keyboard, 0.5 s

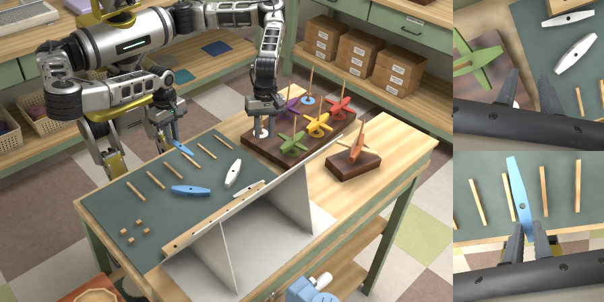R -165 866 1025, 8 99 -9, -70 -1 -71, 15. L 115 845 1020, 2 98 -21, -99 -2 -17, 30. Base. Camera 964, 0 67 74, 100 0 0

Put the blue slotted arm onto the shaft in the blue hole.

R> d18 r11 w72 q2 x15 L> a29 f5 s29 k2 e20 l1
